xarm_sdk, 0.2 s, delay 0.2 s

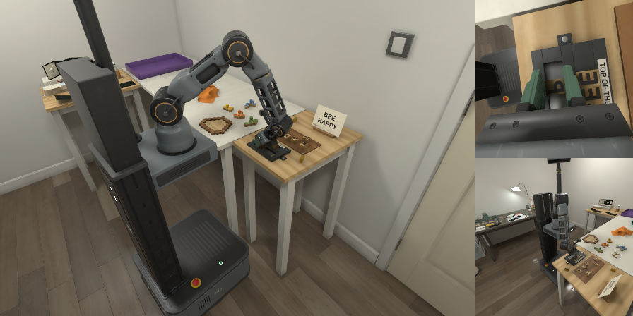R 407 -123 39, 7 68 -73, 99 -10 0, 29. Base. Camera -315 -840 702, 51 63 -59, 75 -66 -5
arm.set_servo_cartesian([407.0, -122.6, 39.2, -179.9, -43.0, 84.2])
arm.set_gripper_position(258)
base.move(0.0, 0.0, 0.0)

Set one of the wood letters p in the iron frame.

arm.set_servo_cartesian([407.0, -122.6, 36.5, -179.9, -42.9, 84.2])
arm.set_gripper_position(394)
